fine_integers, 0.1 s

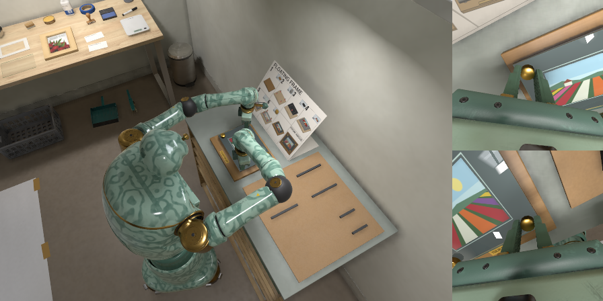R 464 -29 61, -1 0 -100, -48 -88 1, 24. L 637 142 63, 1 -1 -100, -72 -69 0, 24. Base. Camera 24 -524 1201, 32 44 -84, 79 -61 -2
46357,-2903,6069,30379,-7762,-180,2358,63737,14217,6254,28799,-12333,144,2379,0,0,0

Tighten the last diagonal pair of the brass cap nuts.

46388,-2826,6109,30390,-7899,-304,3961,63771,14268,6193,28779,-12462,12,3985,6,-4,-4
